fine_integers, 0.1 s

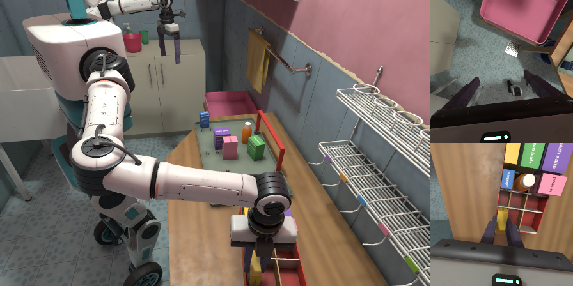R 120 -721 79, 0 0 -100, 75 -66 0, 25. L 521 257 226, 0 0 -100, 0 -100 0, 128. Base. Camera -160 -888 687, 52 60 -61, 76 -65 2
11995,-72148,7940,-28627,-12913,-22,2545,52074,25731,22591,31412,23,4,12800,0,0,0

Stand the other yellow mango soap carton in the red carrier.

11980,-72183,7908,-28624,-12899,-40,3845,52079,25699,22576,31416,28,4,12800,0,5,5
